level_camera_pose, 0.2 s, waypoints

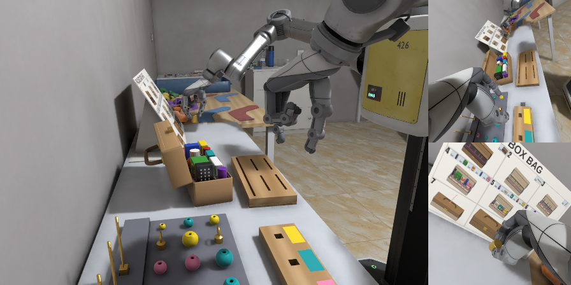R -86 263 1174, -1 100 -1, -100 -1 -2, 16, tips 16 34 134, 26 67 135, 6 66 135, -11 46 60. L 127 149 468, 0 100 0, 62 0 -78, 27, tips 14 -21 135, 16 -80 136, 7 -47 80, -11 -43 71. Base. Camera 354, -1 31 95, 100 3 0
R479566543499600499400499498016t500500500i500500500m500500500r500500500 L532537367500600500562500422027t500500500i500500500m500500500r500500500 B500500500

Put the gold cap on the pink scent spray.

R479561530499600500400499509001t500514496i498492498m500495498r500499500 L532537367500600500562500422026t501500500
